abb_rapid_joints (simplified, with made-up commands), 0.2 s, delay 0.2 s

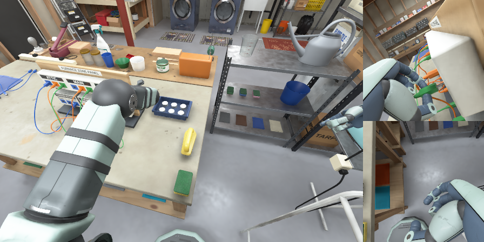R joints 160 23 -28 91 -35 -60 52, 464 -334 349, -19 79 -58, 59 -38 -72, 20, tips 14 17 90, 14 62 91, 5 37 63, -8 34 55. L joints 111 -2 -1 65 64 -10 71, 625 423 200, 38 43 -82, 14 -90 -40, 2, tips 12 -28 90, 15 -47 92, 6 -37 52, -9 -36 47. Torso joints 828. Base. Head 10 49. Camera 129 12 679, 65 11 -75, 17 -99 0
T_ROB_R: MoveAbsJ [160.3,23.4,-28.4,91.0,-34.8,-59.7,51.5], v10, fine, tool0;
T_ROB_R: g_MoveTo 19.9;
T_ROB_R: Set_thumb [13.6,17.0,90.3];
T_ROB_R: Set_index [13.9,62.1,91.3];
T_ROB_R: Set_middle [5.3,36.9,62.5];
T_ROB_R: Set_ring [-8.2,34.1,55.2];
T_ROB_L: MoveAbsJ [110.6,-2.5,-0.6,65.3,63.6,-10.3,70.9], v10, fine, tool0;
T_ROB_L: g_MoveTo 2.1;
T_ROB_L: Set_thumb [12.4,-27.5,90.0];
T_ROB_L: Set_index [15.4,-46.9,92.2];
T_ROB_L: Set_middle [5.7,-37.5,52.4];
T_ROB_L: Set_ring [-9.1,-36.4,46.6];
Set_torso [828.0];
Set_base [0.0,0.0,0.0];
Set_head [9.6,48.8];

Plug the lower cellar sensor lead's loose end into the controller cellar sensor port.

T_ROB_R: MoveAbsJ [160.2,23.4,-28.3,90.9,-34.8,-59.7,51.5], v10, fine, tool0;
T_ROB_R: g_MoveTo 20.1;
T_ROB_R: Set_thumb [13.7,16.8,90.3];
T_ROB_R: Set_index [14.0,62.2,91.3];
T_ROB_R: Set_middle [5.3,36.9,62.7];
T_ROB_R: Set_ring [-8.2,34.1,55.3];
T_ROB_L: MoveAbsJ [110.9,-2.4,-0.5,65.8,63.5,-10.1,71.0], v10, fine, tool0;
T_ROB_L: g_MoveTo 0.0;
T_ROB_L: Set_thumb [16.3,-37.2,86.3];
T_ROB_L: Set_index [17.8,-36.9,86.3];
T_ROB_L: Set_middle [5.7,-37.5,52.3];
T_ROB_L: Set_ring [-8.6,-36.0,46.9];
